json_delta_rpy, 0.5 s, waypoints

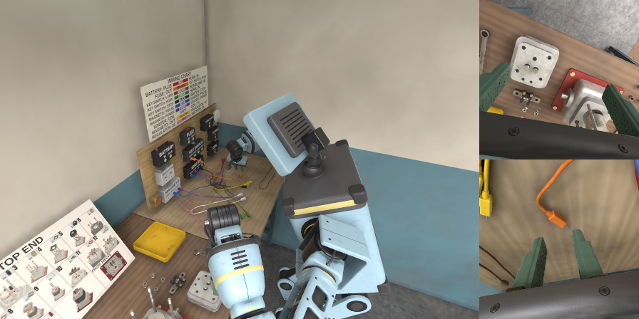R 454 -450 64, -7 -44 -90, 99 -15 0, 32. L 340 336 229, 0 0 -100, -1 100 0, 110. Base. Camera 225 748 870, 16 -84 -52, -98 -21 4

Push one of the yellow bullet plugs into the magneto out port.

{"right": {"position": {"x": 0.1, "y": 0.2, "z": 37.0}}, "left": {"position": {"x": 0.0, "y": 0.0, "z": 0.1}}, "base": {"forward": 0.2, "left": 0.0, "turn_left": 0.0}}
